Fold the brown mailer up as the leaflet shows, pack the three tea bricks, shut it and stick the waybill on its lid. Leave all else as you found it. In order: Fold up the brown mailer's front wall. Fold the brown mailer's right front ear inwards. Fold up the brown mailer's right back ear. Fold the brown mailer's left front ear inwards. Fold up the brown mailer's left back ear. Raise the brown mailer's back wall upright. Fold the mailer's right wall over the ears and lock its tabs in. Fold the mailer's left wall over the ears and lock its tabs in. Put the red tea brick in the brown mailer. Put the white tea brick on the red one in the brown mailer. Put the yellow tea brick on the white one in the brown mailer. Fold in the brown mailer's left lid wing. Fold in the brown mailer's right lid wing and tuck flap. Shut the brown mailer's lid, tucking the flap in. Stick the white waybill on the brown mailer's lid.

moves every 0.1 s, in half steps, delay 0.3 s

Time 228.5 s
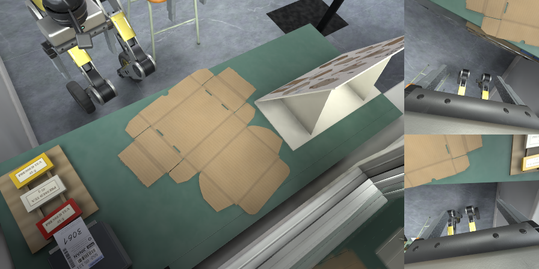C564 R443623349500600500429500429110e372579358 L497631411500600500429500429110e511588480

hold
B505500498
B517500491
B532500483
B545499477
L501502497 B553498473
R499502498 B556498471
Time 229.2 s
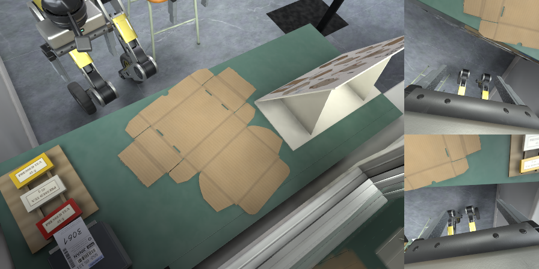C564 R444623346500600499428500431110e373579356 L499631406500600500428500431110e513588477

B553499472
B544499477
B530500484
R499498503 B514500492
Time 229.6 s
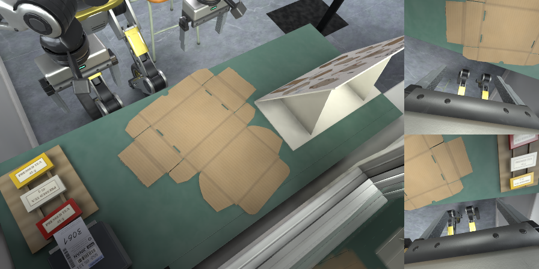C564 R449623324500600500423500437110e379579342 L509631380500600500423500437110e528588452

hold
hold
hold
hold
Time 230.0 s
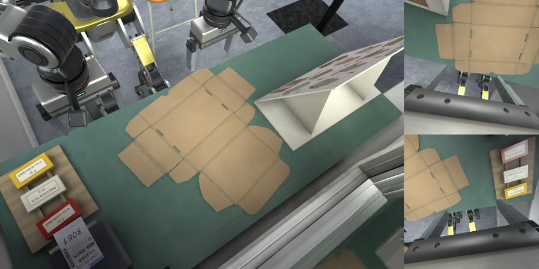C564 R451623314500600500420500440110e382579333 L513631367500600500420500440110e537588435

hold
R517508494499514498484 L507510491500498500500
R536516489498528494469 L514520480499494498500
R546520485498532494500 L518526474499492498500
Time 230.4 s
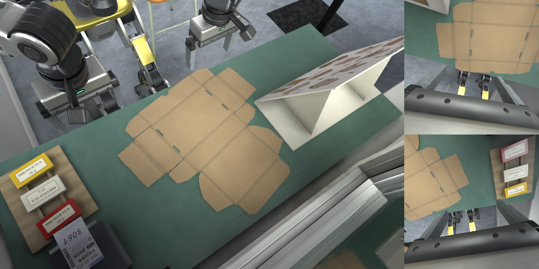C564 R451623315500600500420500440110e382579334 L513631368500600500420500440110e536588435

R543518484497532492484 L519524476497494499500
R541518485497532492500 L517524477497494499500
R541520485497532492484 L517524477497494499500
R542520487497532492500 L517524477497494499500
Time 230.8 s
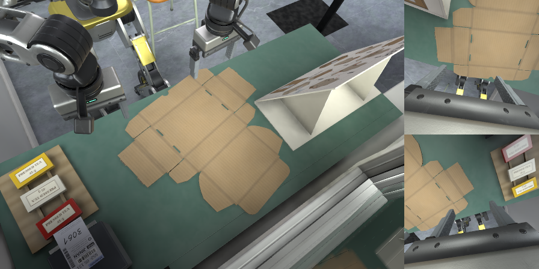C564 R458626313503600498410502456066e387580333 L516635364501600500423500437110e536589433

R541518485498534494484 L517524477499492498500
R543516484498534494500 L517524477499492498500
R543518484497532492485 L517524477497494499500
R541520485497532492500e532502505 L519524476497494499500
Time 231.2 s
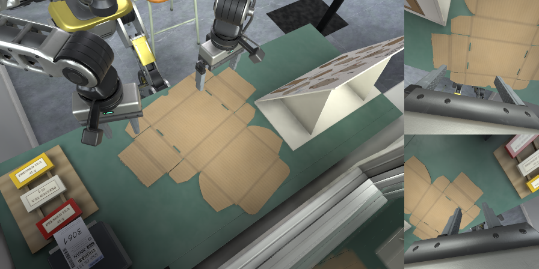C564 R467631309507600495402506480034e393581333 L520640359502600498426500433110e536592430

R541518485497532492484e534504507 L517524477497494499500
R542518487497532492500e534508507 L517524477497494499500
R538518486498530494500e534510507 L518522479499494498500
R524510491499518496500e519506506 L510512488499496498500
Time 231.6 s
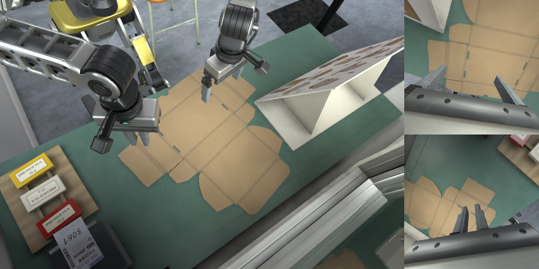C564 R477635306511599491401511505002e401582334 L524646354503600497429500429110e535595426

L502504495
hold
hold
R498506494501506497500 L499538503
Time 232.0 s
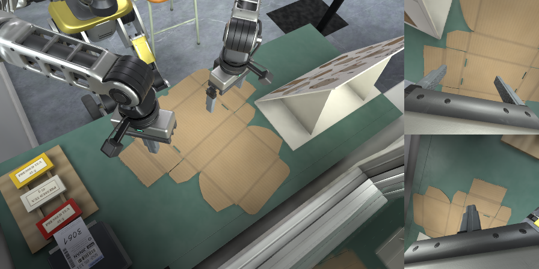C564 R483638304512599488403514522000e408584335 L526649350504600497432500427110e534598423

R493512488501512496500 L496574508e511524507
R492516484501514496500 L498582507
R492514484500514494500 L499568504
R494512483500514494500 L499556503
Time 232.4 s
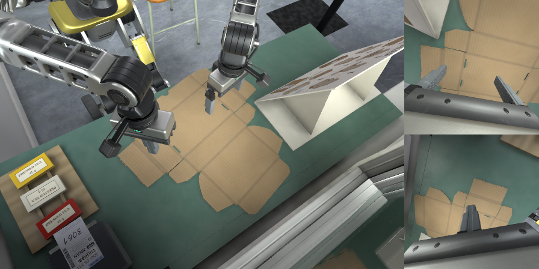C564 R483638303513598488404516525000e408584335 L526655351504600497432500427110e534599424

R494514483499514496500 L499540503
R494514483499514496500 L498532501
R494518483501514496500
R495518481501514496500 L488532491
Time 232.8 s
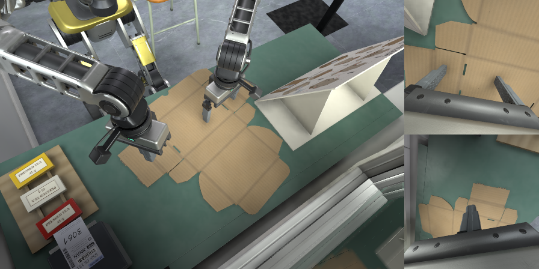C564 R481641300516598486408520535000e406586333 L526666351504600496432500427110e536605424

R495518481501514496500 L477532483
R495516481501514496500 L468532476
R493516481501512496500 L464534473
R494514483501512496500 L465534474
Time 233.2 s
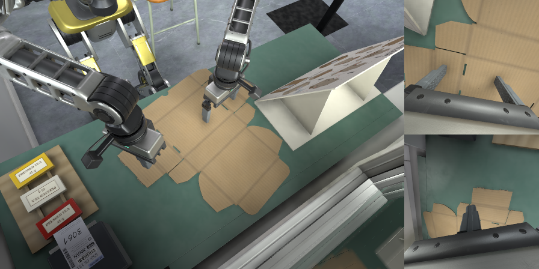C564 R480644296517597484413523544000e404587332 L525666351504600496432500427110e536605424

R495516481501514496500 L463534473
R501504497500498500500 L503504497500500500500
R505494507501492502500
hold
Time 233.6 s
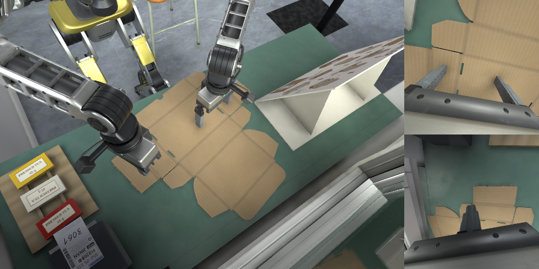C564 R478647293519597482419526552000e402588331 L521666347504600496432500427110e532605419

L500504500
hold
hold
L500508500
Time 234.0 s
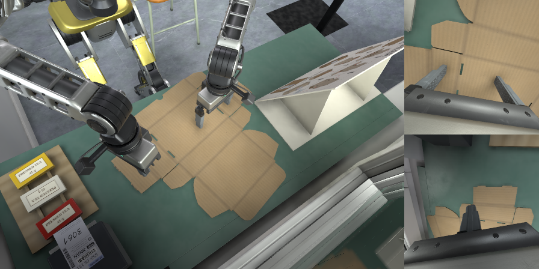C564 R478647293519597483418525551000e402588331 L521666346504600496432500427110e532606419

L500514500
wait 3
R502502499
hold
hold
R501504496500502500500 L492516495
R500506494500504500500 L483516487
R497508492499506498500 L474516482
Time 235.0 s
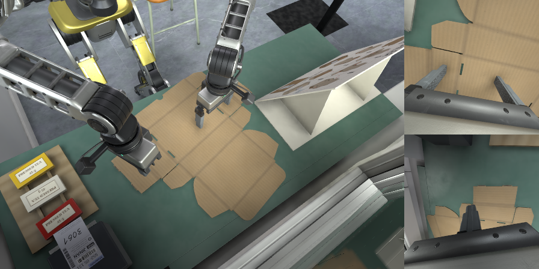C564 R478647293519597483418525551000e402588331 L521666346504600496432500427110e532606419

R497508492 L472516481
R499508492500504500500 L472516481
R499508492502506499500 L472516482
R499506492501506497500 L483516489
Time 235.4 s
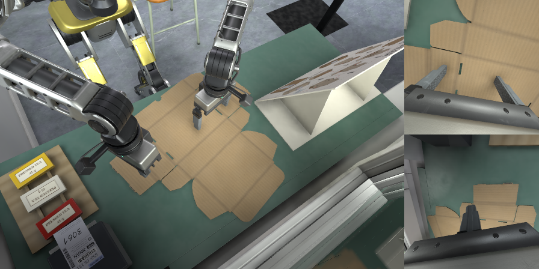C564 R478648292519596482419526553000e402589331 L519666344505600496432500427110e531606417

R499506492499504498500 L495518498
R499508492500504500500 L499524503
R499508492500504500500 L497530503
hold
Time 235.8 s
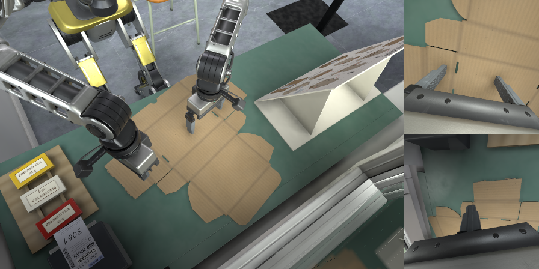C564 R478649291520596482422527556000e401589330 L515666341505600496432500427110e528606414

R501502497500502500500 L497532503
hold
hold
hold
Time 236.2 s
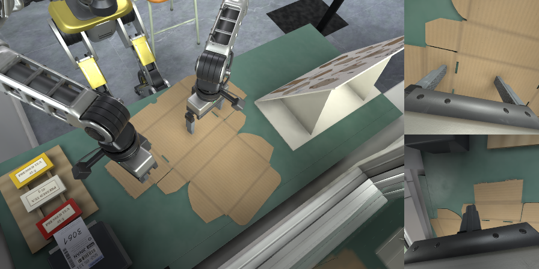C564 R477650290520596481423527558000e402590330 L515666341505600495432500427110e528606414

hold
R503504497
hold
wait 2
R520526478498506494500
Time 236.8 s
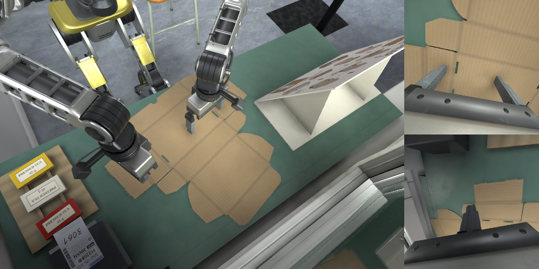C564 R477650290520596481424527558000e402590330 L515666341505600495432500427110e528606414

R535550462494512489500
R531568469495510491500
R520570486498506494500
R513554495
R509532501
